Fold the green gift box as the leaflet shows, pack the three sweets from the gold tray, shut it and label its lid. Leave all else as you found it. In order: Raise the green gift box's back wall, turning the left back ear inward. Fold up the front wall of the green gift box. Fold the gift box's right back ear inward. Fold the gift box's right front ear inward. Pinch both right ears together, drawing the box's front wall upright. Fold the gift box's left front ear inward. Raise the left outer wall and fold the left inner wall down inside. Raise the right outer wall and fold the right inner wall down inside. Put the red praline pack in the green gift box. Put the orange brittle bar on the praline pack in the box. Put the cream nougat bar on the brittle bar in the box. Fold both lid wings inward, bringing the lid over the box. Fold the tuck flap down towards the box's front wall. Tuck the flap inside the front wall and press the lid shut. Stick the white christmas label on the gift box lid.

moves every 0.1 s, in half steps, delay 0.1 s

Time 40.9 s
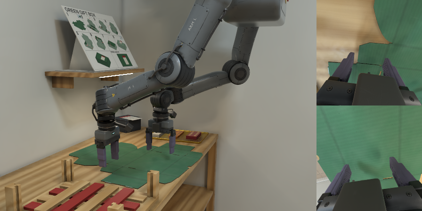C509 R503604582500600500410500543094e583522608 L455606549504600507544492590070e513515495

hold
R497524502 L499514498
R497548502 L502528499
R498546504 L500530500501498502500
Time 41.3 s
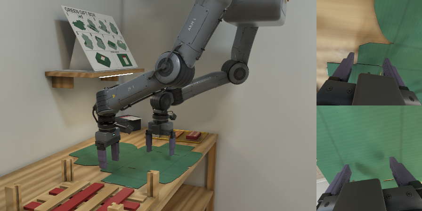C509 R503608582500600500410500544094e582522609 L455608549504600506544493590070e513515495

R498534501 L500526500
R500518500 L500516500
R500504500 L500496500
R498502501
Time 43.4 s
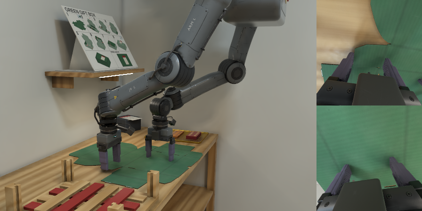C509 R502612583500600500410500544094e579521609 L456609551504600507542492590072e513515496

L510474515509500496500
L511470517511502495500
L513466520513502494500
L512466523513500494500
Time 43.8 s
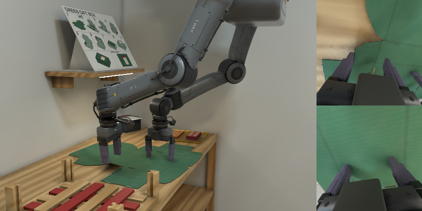C509 R502612583500600500410500544094e579521609 L457602553506599512543486589071e515516496

L511468521511500495500
L503472505511500495500
L492480481513500494500
L481508460518500491500
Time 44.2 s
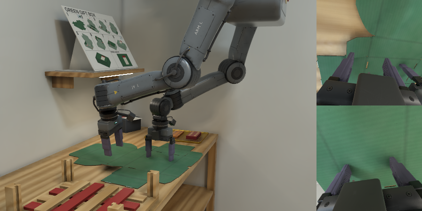C509 R502612583500600500410500544094e579521609 L458596556510597520542477588070e518517498

L479536456525500486500
L484550468529500486500
L494552487527500487500
L508534512515500493500
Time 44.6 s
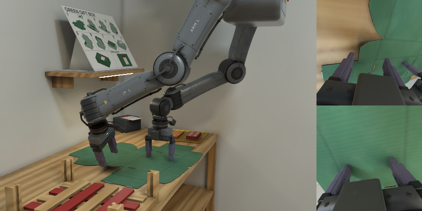C509 R502612583500600500410500544094e579521609 L455604548519590538539457582070e511514495

L516508532
L518490536487500506500
L513478527473500513500
L504478528465500520500
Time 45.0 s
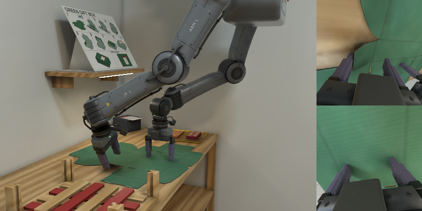C509 R502612583500600500410500544094e579521609 L457604554518592536540460583070e510514497

L493482530463498524500
L488482529462498527500
L489482526464500526500
L493488514478500517500
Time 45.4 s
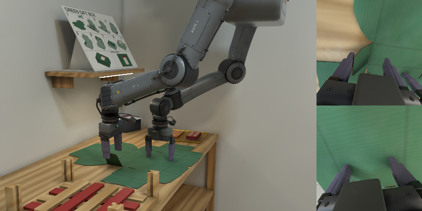C509 R502612583500600500410500544094e579521609 L456600561500600509543492590070e516516499

hold
hold
hold
L499500498500500500460
L499500498500500500460
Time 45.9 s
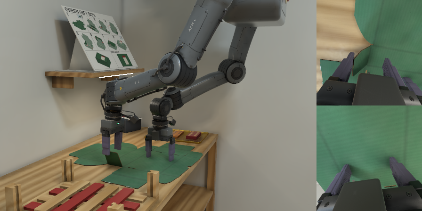C509 R502612583500600500410500544094e579521609 L455599562495600502543500590070e515516499

L500500500500500500460
hold
L500500500500500500460
L499500498500500500460
L499500498500500500463
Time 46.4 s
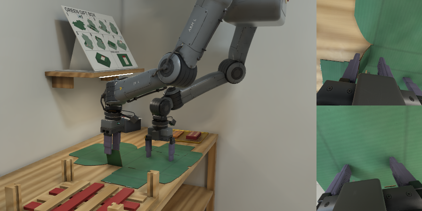C509 R502612583500600500410500544094e579521609 L455599562495600502543500590037e515516499

hold
hold
hold
hold
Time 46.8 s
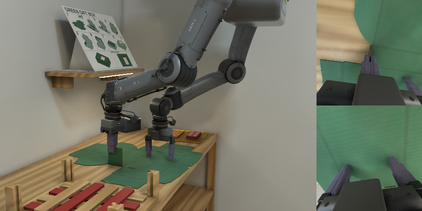C509 R502612583500600500410500544094e579521609 L455599562495600503543500590002e515516499

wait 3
L498502497
hold
hold
L508492490497500499505
L519484485
L530480483
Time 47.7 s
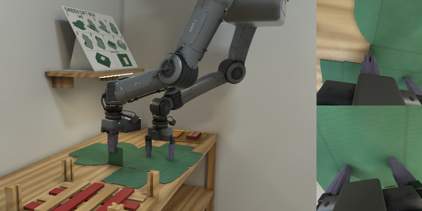C509 R502612582500600500410500543094e579521609 L456599561494600503543500590002e516516498

L532480484498502497505
L533484485500502496505
L535488484
L537494483
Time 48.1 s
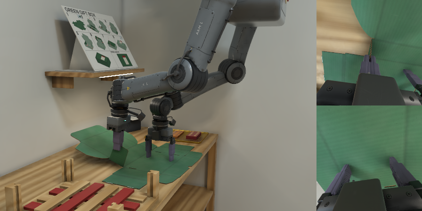C509 R502612582500600500409500542094e579521609 L462595558494600503542500591003e522519494

L539498482
L540504484
L541508483
L541514483
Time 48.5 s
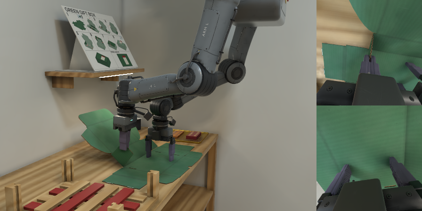C509 R502612582500600500409500542094e579521609 L469594555494600504542499591003e529521490

L540520481
L539524482
L539528482
L535532484
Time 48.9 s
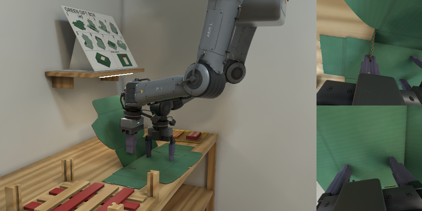C509 R502612582500600500409500542094e579521609 L475597552494600504543499590003e533522485

L531534485
L521526491
hold
hold
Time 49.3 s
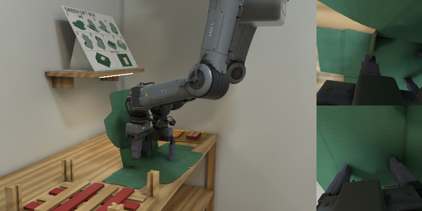C509 R502612582500600500409500542094e579521609 L480600550494600503543500590003e535522481

L503510498
R501512502500502500466 L503510498498500497490
R501494502500500500500
R504472500
R515456490503500505500
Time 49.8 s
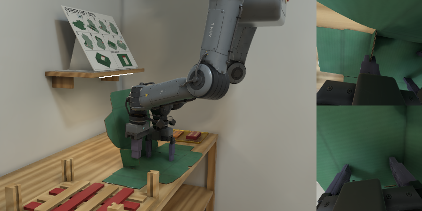C509 R502612582500600500409500542094e579522610 L480600550495600503543500590002e536523482

R531454482508498512500
R549458473510498520500
R562460463511500524500 L503510498500500500500
R565470460512500526500 L505508497504500502500
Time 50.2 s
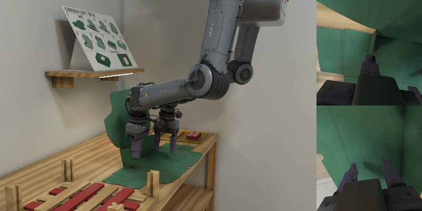C509 R508602578491599505409490541060e590522615 L480600550495600503543499590002e536523482

R560478464512500526500e489474583 L506506494510500505500e501496468
R553490471511500524500e464474566 L503502493513498506500
R551502472510500522500e440474544 L503498493514498507500
R545510481510500522500e423476521 L502496499515500509500
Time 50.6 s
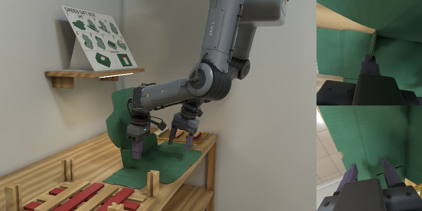C509 R522596570472595513414469540060e588517633 L481601548491599509543496590002e536522476

R545516481511500524500e415484491 L501496497516500511500
R540524484512500526500e420494461 L501496494518498512500
R523540492511500521500 L503496493518498512500
R506550501508500516500 L503496493516498511500
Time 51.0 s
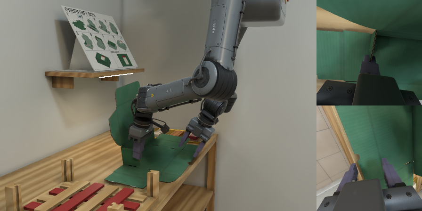C509 R531600567455587521421450537060e570514631 L481600548484597519543489590002e538521467

R499534503504500509500 L501496497512498507500
L500500500
hold
hold
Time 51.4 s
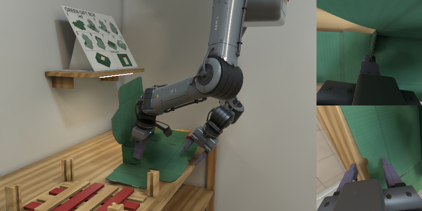C509 R531606567448582524426442535060e568515625 L481599546479594526542485589002e539519461

hold
hold
R500502500 L501500502
L502502503
hold
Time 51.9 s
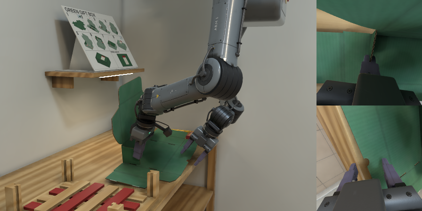C509 R531607567448582524426443535060e568515625 L481599547479594526542485589002e539519461

hold
L500500500
hold
R496500505502498499500
R490500514502494499500
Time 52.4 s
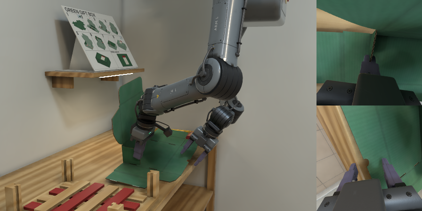C509 R531607567448582524426443534060e568515625 L481599547479594526542485589002e539519461

R484500520500492500500
R484500523500492500500
R484498520500492500500
R484500520500492500500
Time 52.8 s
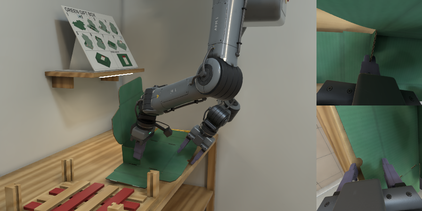C509 R528607571447582521423443530060e569514629 L482599547479594526542485589002e539519461

R486500516 L499504503499500503500
R494500509500498500500 L500514504493500504500
R496498500 L503520505490500507500
R496498500 L505520504491500508500
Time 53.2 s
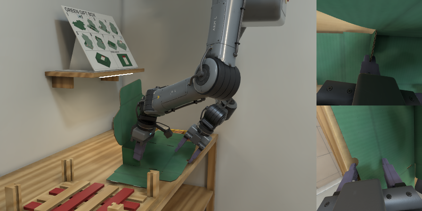C509 R526607574446582520422443527060e569513633 L481601547477595522543489590002e538519462

L505520504491500508500
R497498499 L505520504488500508500
R494490502499500498500 L503514505492502505500
R489478505497500495500 L503512501496502500500
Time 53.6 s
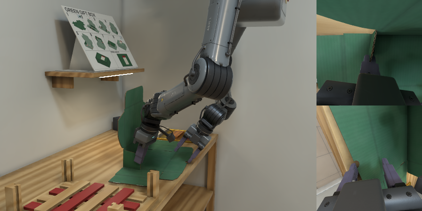C509 R525606573447582520422443527060e569512633 L482605549471594515543499590002e534519464

R482472509496500491500
R473468510494500487500
R464468514490500485500
R457472518487500487500
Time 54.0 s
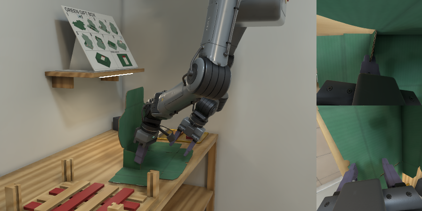C509 R520599575453587516418451529060e573511639 L482605549470594514543500590002e533519464

R454480520487498492500
R452488522487498494500
R449496521486500500500
R450506523485500503500
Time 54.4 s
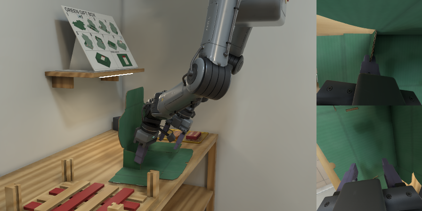C509 R509596579459591507415459533060e585513641 L482605549470594514543500590002e533519464

R452518522486500504500
R457530518489500505500
R479516509494500502500
R514482496500500496500
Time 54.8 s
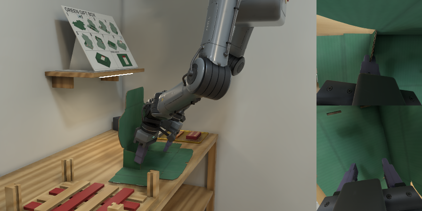C509 R499600584456590499416460537060e585514639 L482605549470594514543500590002e533519464

R533464485501498483500
R526460488500496471500
R515462493500496467500
R509478499500498478500
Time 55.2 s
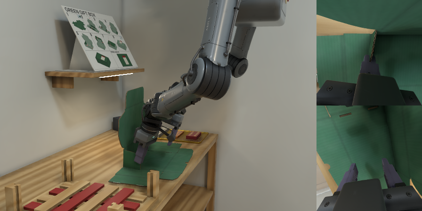C509 R504593581470595498410473535060e588516636 L482605549470594514543500590002e533519464

hold
R502500503501500497500
hold
R502500499
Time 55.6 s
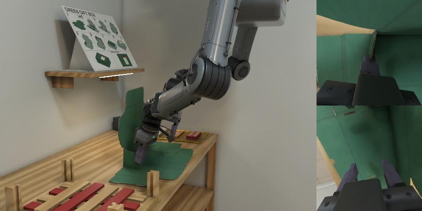C509 R505591581477597497409479535060e589519629 L482605549470594514543500590002e533519464

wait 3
R501500502
hold
hold
R497524509502496492500 L502510499
R491548515504492483500 L502506499
R485556517503492479500 L500504500500500496500
